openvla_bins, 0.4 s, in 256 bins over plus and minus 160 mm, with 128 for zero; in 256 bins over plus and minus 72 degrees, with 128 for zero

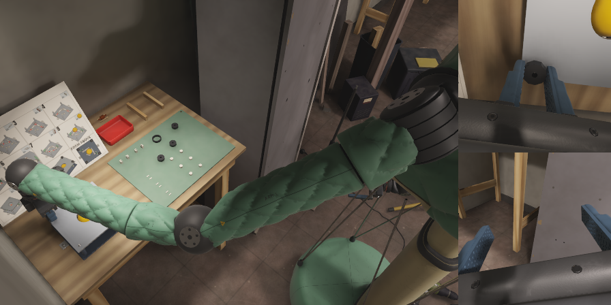R 513 122 1576, -98 -6 20, 12 -94 32, 110. L -557 191 1170, -4 63 78, 69 58 -44, 25. Base. Camera 1983, 3 -63 -78

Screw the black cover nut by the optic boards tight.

128 128 128 128 128 128 255 128 128 128 125 181 194 0 128 128 128
